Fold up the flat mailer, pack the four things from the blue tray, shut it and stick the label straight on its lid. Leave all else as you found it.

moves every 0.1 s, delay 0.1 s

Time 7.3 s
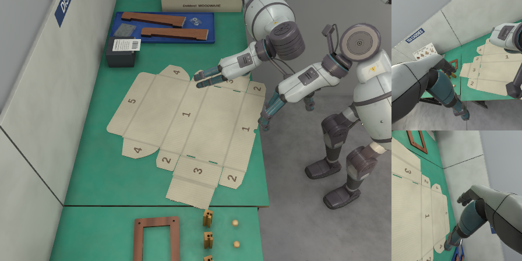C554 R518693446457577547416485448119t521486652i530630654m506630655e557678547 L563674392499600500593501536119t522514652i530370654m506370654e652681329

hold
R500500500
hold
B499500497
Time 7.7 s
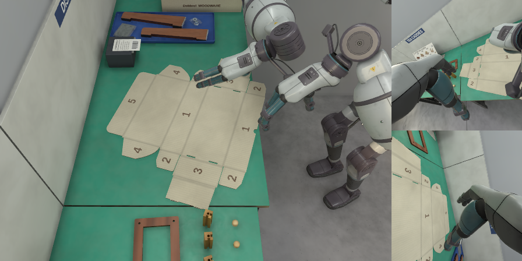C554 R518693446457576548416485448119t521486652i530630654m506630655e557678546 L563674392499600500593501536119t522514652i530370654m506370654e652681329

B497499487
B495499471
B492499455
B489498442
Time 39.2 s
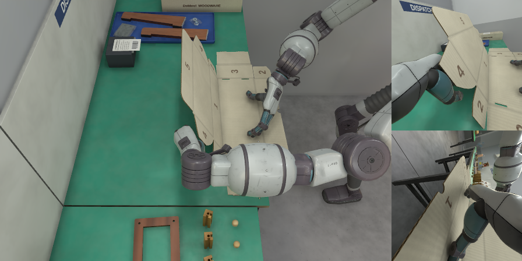C554 R550750451429570501496498400119t514456629i521659629m504661631e639738573 L500731405521589541559522422028t521466654i530418655m506418655e611692369

R496519501t516500500i517500502 L500503503500503501500
R496521501t517500500i518500502 L509506512501511504500
R497522501t518500500i519500502 L516508520502519507500
R497523501t519500500i520500503 L518509523502521508500
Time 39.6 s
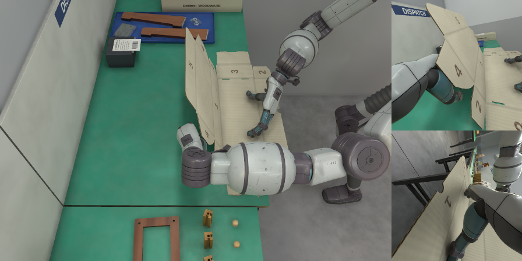C554 R550750451429570501497498400119t516455629i522660629m504661631e638738573 L503732409521589539549525416028t521466654i530418655m506418655e611693370

Rt520500500i521499503 L519508520502520507500t500499500
Rt521500500i522499503 L521505516502517506500e505506498
Rt521500499i523498503 L523500512502512505500t500499499
Rt522500499i524498503 L526497505501506503500
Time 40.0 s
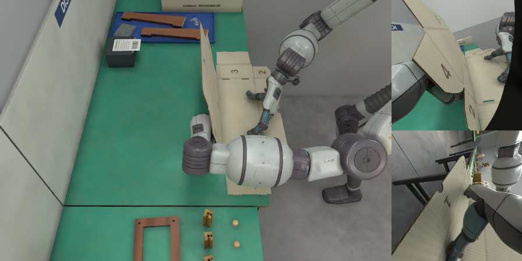C554 R550750451429570501497498400119t517455630i523661629m505661631e638738573 L513733418521591535521531407028t521466654i530418655m506418655e612696372

Ri525497503 L527497501500502502500
Rt522500499i525497503 L524499499499501503500
Rt522501499i526496503 L522503500497501503500
Rt522501499i527496503 L521507500493501503500
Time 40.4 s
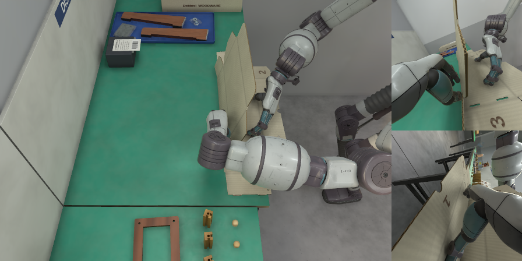C554 R550749451429571501496498400119t519455630i525661630m505660631e638738573 L525731419517593532515530406027t518465652i530418655m506418655e623702364

Rt523501498i527495502 L519510501490501503500t505501501
Ri528495502 L515513501489501503500t506502501
Rt523501498i529494503 L511516501488502503500t507503502
Rt523501498i529494504 L509520501488502502500
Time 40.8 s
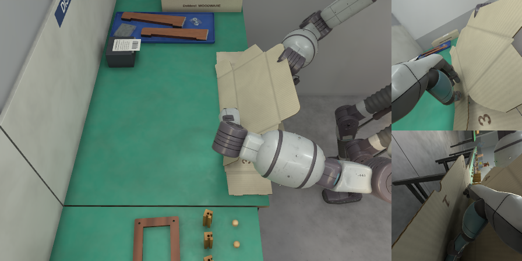C554 R550749451429571501496498400119t519456630i526661628m505660631e637738573 L532734419512597519512518402025t517463652i530418655m506418655e631702357

Rt523500497i528493504 L507522501489501502500t509504502
Rt523500497i526492505 L504522499t509504501
R496528501t523499496 L502521498
Ri523491506 Lt507502501
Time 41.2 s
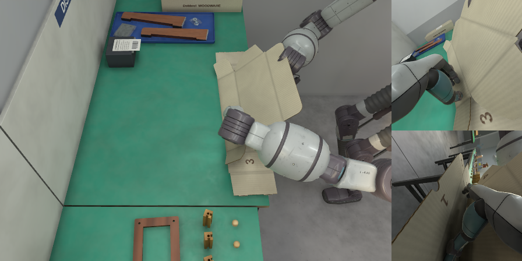C554 R550749451429571500498497400119t521457631i532662628m505660631e637737574 L535735420507600506510505401027t520466653i529420654m506418655e632701355

Ri522490506 Lt507502501i501497502
L501521498i501496502
R495528501t522499495i521490506 L502522498
R495527501t521498495i520489506 L503524498i502495502
L503525498
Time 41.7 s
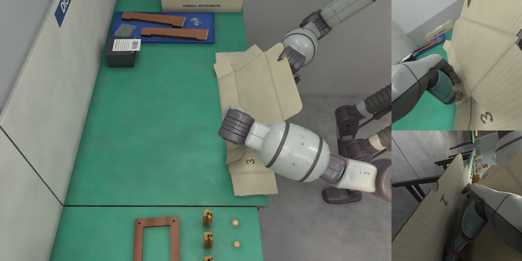C554 R551748451430571499498497400119t522456631i533662629m505660631e637737574 L535735419507600506510505401026t521466653i529421654m506418655e632701354

R495526501t519498495i518489507 L504527498i502494502
L505528498
R495525502i516489507 L505530499i502493502
Rt518498495i515488507 L505531499e507505498
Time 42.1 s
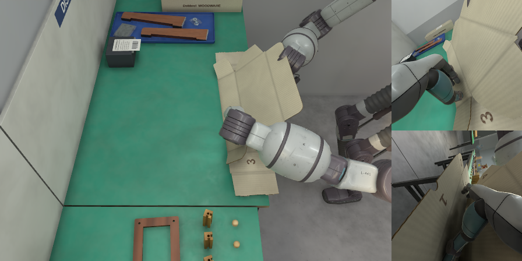C554 R551748451429571499499497400119t523456630i534662629m505660631e637737574 L536735419507600506510505401026t522466653i529420654m506418655e633701354

Rt517498496 L506532499
Ri514488508 Li503492502
Rt516498496i513488508
Ri512488508 Li503492502
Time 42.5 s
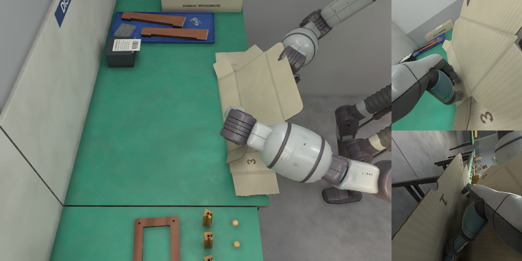C554 R551748451429570498499496400119t523456630i534661630m505660631e637737574 L536735419507600506511505401027t522466653i529420654m506418655e633700353

Rt515498496i512487508
Ri511487508
L505532499t505502501i503492503
Rt514498496i510487508 Li504491503
R493525502i510487508
Rt514498496i509487508 L505533500
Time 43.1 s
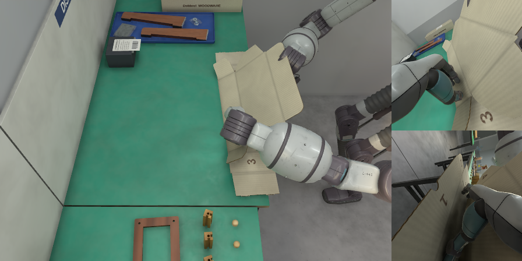C554 R551748451429570498499497400119t523455630i533661630m505660631e637737575 L536735419507600506511505401026t522465653i529419654m506418655e633701353

Rt514498496i509487508 L505533500
Rt513498496 L505534500t504503501i504490503
Ri509486508
hold
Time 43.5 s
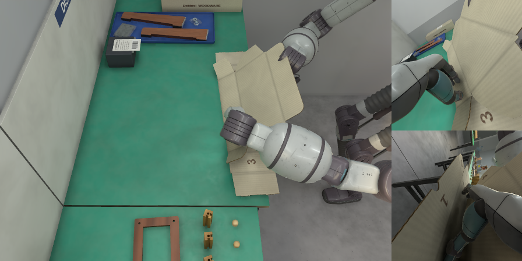C554 R551748451429570498500497400119t522455630i532661630m505660631e637737575 L536735419507600506511505401026t522465653i530419654m506418655e633701353

Ri509486509 Li503489502
Ri509486509
Rt513499497
Ri509486509 L505534500t503503501
L504531500t503506501i503487503m500498500
Ri508486509 L502522500500501498500
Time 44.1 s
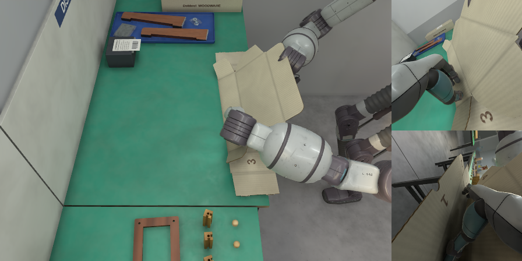C554 R551749451429570498500497400119t522455630i531661630m505660631e637737575 L536735419507600506511505401026t522465653i530419654m506418655e633701353

Rt513499497i508485509 L502513499501500499500t502507501i503486503
Rt512499497 L502504498504499498500i503485502
L504495498507498496500t502507501i503485502
Ri509485510 L506489496510497495500
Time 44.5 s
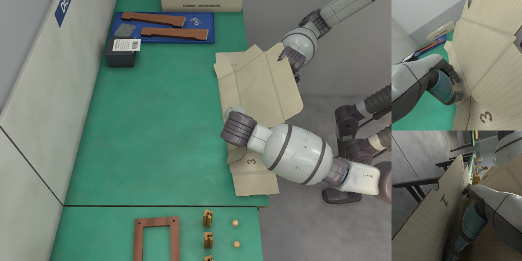C554 R551749451430571498501497400119t522455629i530660630m505660631e637737575 L536734419507599509512508401033t521468653i531412656m506416655e634701352

Rt512500498 L507484494511497494500i499503500
L506481495509497494500t505502500i497510498
Rt511500498 L504479497506498495500t503500500i497511498
L503476498503499496500t503498500
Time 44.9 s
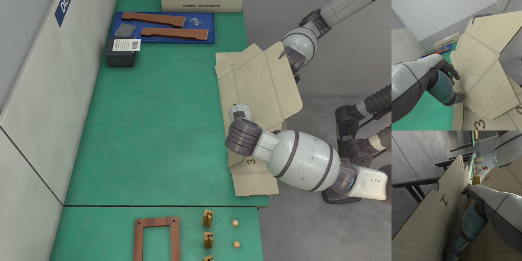C554 R551749451429571498500497400119t522455629i530660630m505660631e637737575 L540726418513596523517521404040t521472654i531409656m506416655e638701350

L501475499501500496500t501497500i500503500
Rt511501499 L497477499500500496500t500497500i500502500
L489481499500500496500t499497500e486489503
Ri511486509 L478488499500500496500e478489509
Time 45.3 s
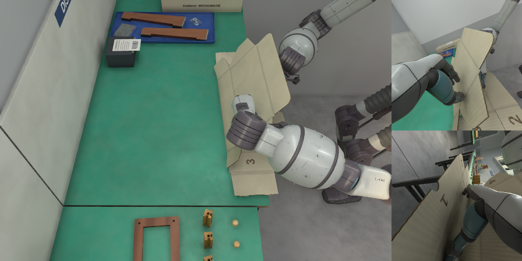C554 R551749451429571499499497400119t522455629i529660631m505660631e637737574 L542713418517595526518522404033t524470654i530416655m506416655e636698349

L469494498500500496500
L465499496501500496500t499498500
Ri512486509 L464502494500500497500
Rt511501499 L465507491500500498500
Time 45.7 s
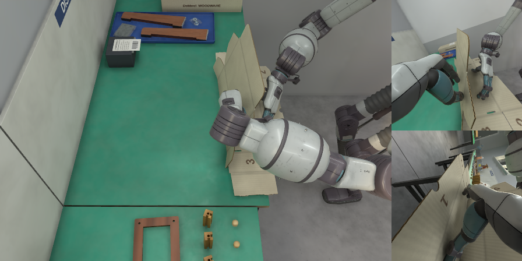C554 R550749451429571499499497400119t521455629i528660631m505660631e637737574 L532708417523594526519522404031t523468654i530417655m506416655e625693355

L466510488500499498500t499500500
Rt511502499i513486508 L470514485499496498500
L475515481499492498500t500501500
L483518476500486498500
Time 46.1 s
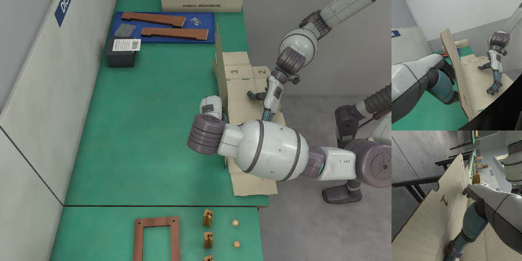C554 R550749451429571499499497400119t521455629i528660631m505660632e637737574 L519710412525593527522522405030t521467654i530417655m506416655e614689363

Ri513485509 L491519473500481497500
Rt512501499 L495520471500478497500e528509476
Ri514485509 L495520471501477497500e530508475
L495520472501477497500
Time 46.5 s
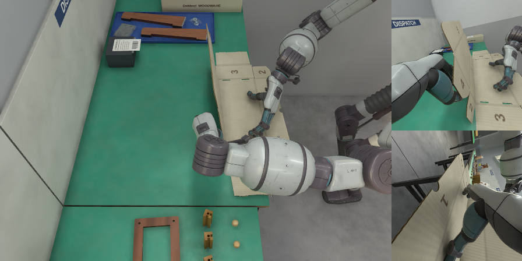C554 R550749451429571499498497400119t521455630i529660630m505660631e637737574 L515716402522592534547521414031t522468654i530417655m506416655e620691357

L496522473501478496500
L498525476501478496500
Rt513502500i515484509 L502531480501477496500
L508539486502477497500
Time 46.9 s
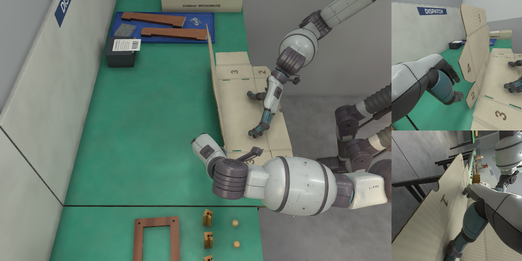C554 R550749451429571499498497400119t521455630i529660630m505660631e637737574 L514724391515590542573518435031t522468654i530417655m506416655e633695349

L509537491502481498500
L505523496501490499500
hold
Ri515484509
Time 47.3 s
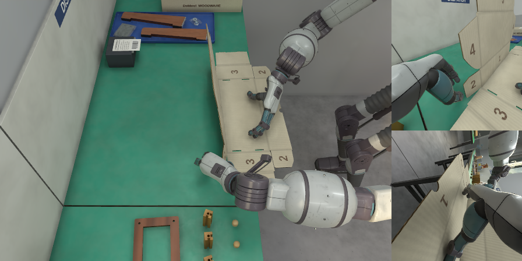C554 R550749451429571499498497400119t521455630i529660630m505660631e637737574 L517736387506588546588517456031t522468654i530417655m506416655e647700344

Rt513502500
hold
L499504499
L511505501500499502500
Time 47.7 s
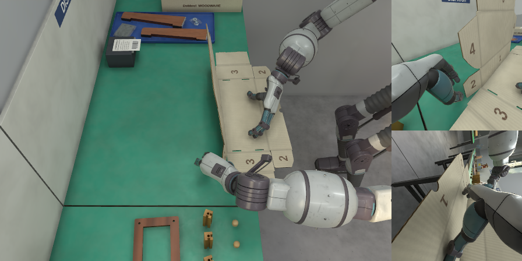C554 R550749451429571499498497400119t521455630i529660630m505660632e637737574 L518736387506588546588517456031t522468654i530417655m506416655e647700344

L527506502500498506500
L537506502499497508500e552497475
L539505503499498509500e553493476
Rt514502500 L536505506499501509500e545493481
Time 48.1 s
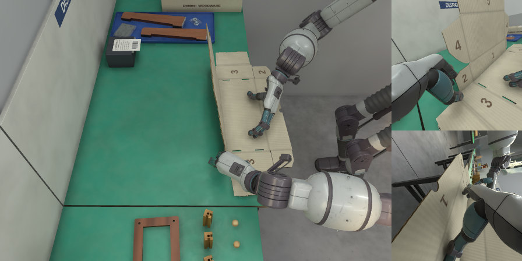C554 R550749451429571499498497400119t521455630i530660630m505660631e637737574 L530737388496589545588525459031t522468654i530416655m506416655e662700337

Ri515484510 L531505509498504508500
L523504514496509508500
L515501518493514509500i500502499
Ri515483510 L507500520492517509500
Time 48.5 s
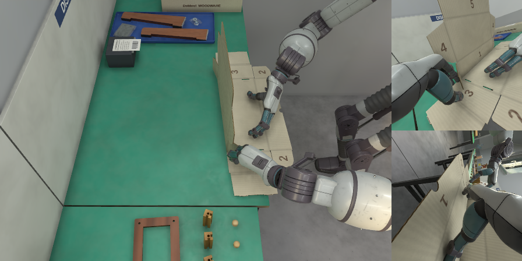C554 R550749451429571499498497400119t521455630i530660630m505660631e637738574 L543737394487591540579534449032t522468654i530415655m506416655e677697331

L502499522492519508500
L498499523492520507500
L495498522492519506500
L496499507494514504500
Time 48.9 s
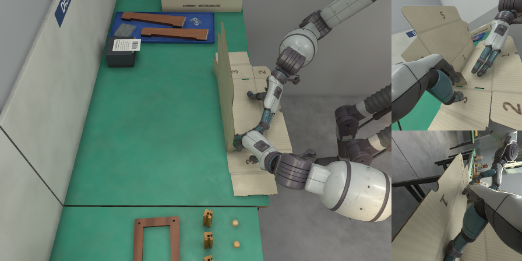C554 R550749451429571499498497400119t521455630i530660630m505660632e637738574 L544736403485594531557534425030t522468654i530417654m506417655e673700334

Ri516483509 L500501489495509501500
Rt514503501 L502502477495506501500
L502501476495505501500
L501491484494507501500
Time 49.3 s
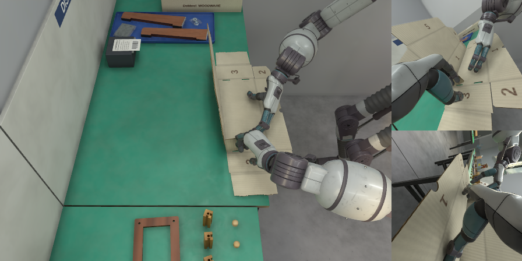C554 R550749451429571499498497400119t521455630i530660630m505660631e637738574 L545735398485595525545530416031t522468654i530417654m506417655e669699334

L500478493492510502500
L499467501491513504500
Rt513503501 L499463506490514504500e481481496
L498474505493509502500
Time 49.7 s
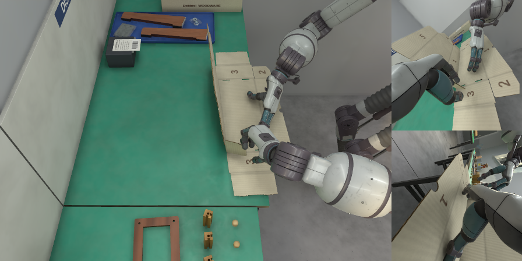C554 R550749451429571499498497400119t521455630i530660630m505660632e637738574 L547724396483597516529521407031t522468654i530417654m506416655e666693332

L497491502498503500500
hold
Ri515483510
L497503499500500500500
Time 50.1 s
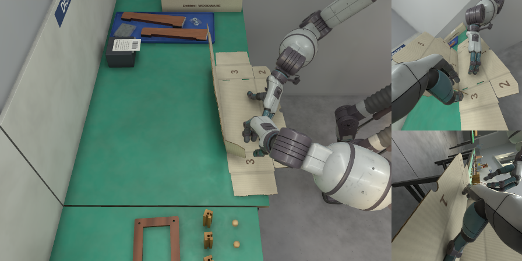C554 R550749451430571499498497400119t521455630i530660630m505660631e637738574 L547718397482598513524517404031t522468654i530417654m506416655e662690331

hold
R496521503t505504503i505491507m500497503 L496503505t500502500i500497501m500498500
R497514502t501507506i501492507m500493506 L493505518499502500500t500506500i500494501m500494500
R498507502504501500500t501510510i501489510m500490509 L491507529497503500500t500509500i500491501m500491500
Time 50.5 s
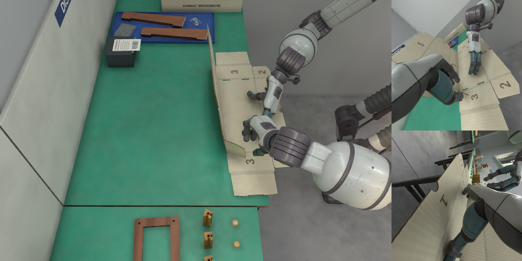C554 R551749451430571500498497400119t520456630i529660630m505659633e637738574 L547719399482598512524517404033t522469654i530416655m506415655e662690331

R498498501503501501500t502512511i502486512m500489510 L491506534496503500500t500511500i500489500m500489500
R499491500502501501500i503483513m500489509 L493505534497502501500t500511500i500489500m500489500
R501487499t502509506i502483512m500489508 L495505534497502501500t500511500i500489500m500489500
R506487500t501508505i501485510m500489508 L495505534497503501500t500511500i500489500m500489500
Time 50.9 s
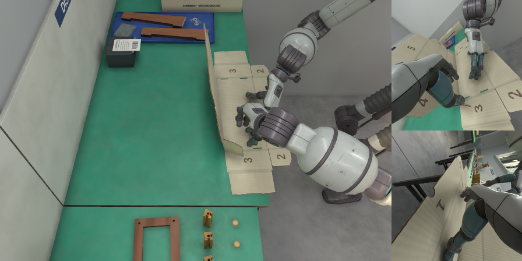C554 R550746451430571501497499400119t521466640i529648642m506646645e636737573 L543721413482598508520512403058t521481654i530403655m506402655e654695337

R514492504500500501500t500507504i500488508m500489507 L494504534497503501500t500512500i500489500m500489500
R520499507t500506503i500488507m500489506 L494505534497503501500t500512499i500489499m500489499
R522501508500499501500t500504502i500489505m500489503 L494505534497502501500t500512499i500489499m500489499
R522500508500499502500t500504502i500488503m500489502 L495505534497502501500t500511500i500489500m500489500
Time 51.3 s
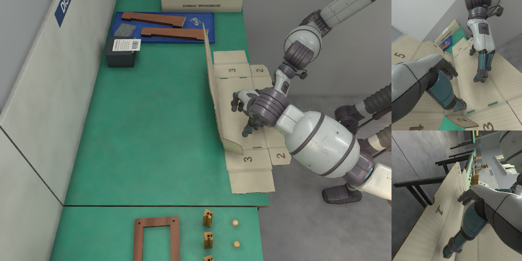C554 R557743453429570501497498400119t521475645i530632652m506632653e638738575 L540723428481598504515507401086t521495653i530389655m506388654e644699344

R523501507t500506504i500489502m500490501 L495505534497503500500t500511500i500489500m500489500
R523501507500500501500t500508505i500491500m500490500 L494507533497503500500t500511499m500489500
R522501508500500501500t500510505i500492500m500489500 L494510529497502501500t500511498i500491498m500489499
R522501508500499501500t500511504i500491500m500489500 L495516522498502501500t500511496i500489496m500489497
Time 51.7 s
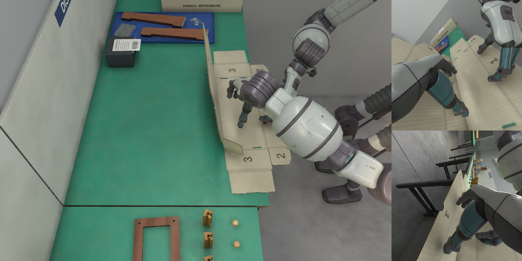C554 R567743457427568500498498400116t521482650i529618655m506619654e645740580 L537725442481598500512502401114t521510653i530376655m506374654e635702353

R523501507500499501500t500511502i500490500m500489500 L496524513t500511495i500487495m500489496
R523501507t500510501i500489500m500489500 L496532506t500510493i500488493m500489494
R522501507500500501500t500509500i500489500m500489500 L496537502t500512493i500488493m500489493e506510504
R522500508500500502500t500509500i500489500m500489500 L496536500t502511494i500489492m500489492
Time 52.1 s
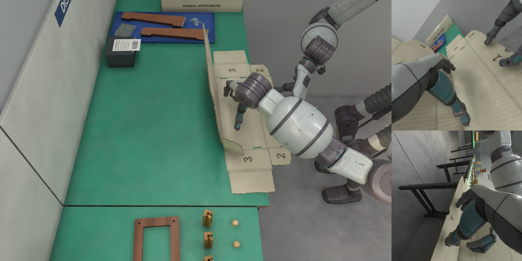C554 R577743460426567499499498400089t521496653i529606655m506605654e653741585 L535736447480598499510501401119t521524646i530362648m506361649e633707358

R522500508t500510500i500489500m500489500 L497532500t500512492i500488491m500489491
R522501507499499501500t500510500i500489500m500489500 L499527500t498511489i500489490m500489491
R522501507t500511500i500489500m500489500 L499520500t498510489m500490490
R522501508500499501500t500511500i501489500m500489500 L501520498t501508490i500490490m500491492
